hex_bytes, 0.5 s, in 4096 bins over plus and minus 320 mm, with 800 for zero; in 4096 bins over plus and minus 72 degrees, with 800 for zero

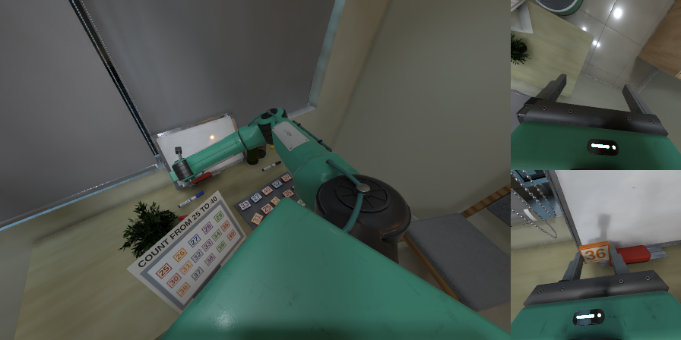R -351 608 574, -41 71 57, 81 0 58, 51. L -663 181 -175, 0 100 0, -64 0 -77, 110. Base. Head -50 45. Camera 1485, 0 71 70, 100 0 0

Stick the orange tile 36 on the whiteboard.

85480190A8008008009D8800800800800800800000800800800800800
